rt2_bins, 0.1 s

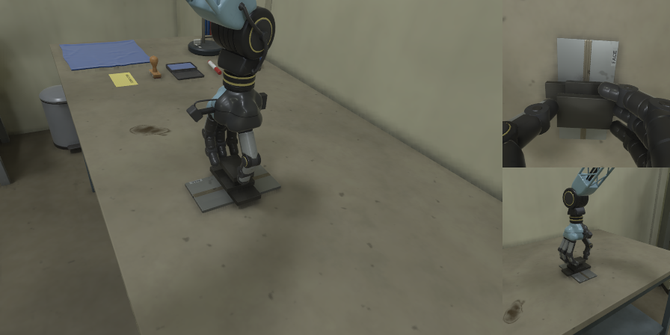R 853 80 904, 0 2 -100, 0 100 2, 73, tips 0 -50 175, 30 24 175, 0 47 178, -30 46 178. Camera 559 -428 1315, 46 67 -58, 86 -51 9

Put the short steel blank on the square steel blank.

0 128 128 128 128 128 128 157 128 128 128 128 128 128 128 128 128 128 128 128
